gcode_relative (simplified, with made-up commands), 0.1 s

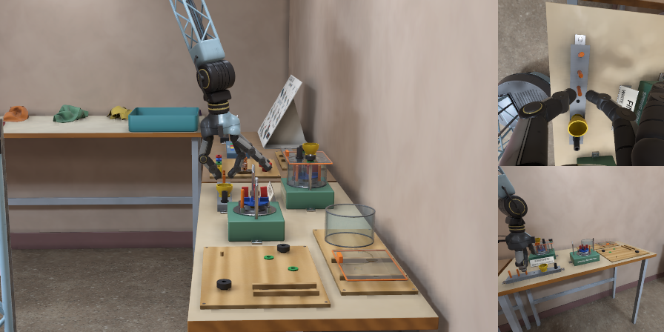R 560 258 65, 11 7 -99, 96 -27 8, 16, tips 0 -21 176, 30 122 159, 0 19 178, -30 125 157. Camera 5 -1648 484, 31 93 -20, 95 -31 0

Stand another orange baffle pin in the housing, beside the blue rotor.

G91 G1 X0.2 Y0.0 Z-2.4 A0.0 B0.0 C0.0 S15.8
